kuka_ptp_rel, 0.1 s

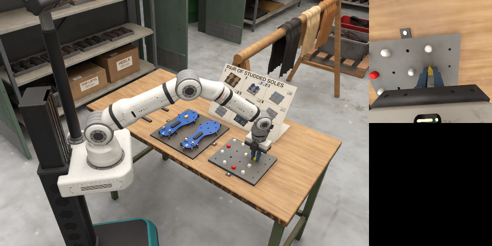R joints 4 58 68 0 53 -44, 742 -45 14, 1 0 -100, 65 -76 0, 14. Torso joints 552. Base. Camera 228 -1059 1022, 14 79 -59, 99 -17 0

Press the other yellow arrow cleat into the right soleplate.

GRIP(0.0)
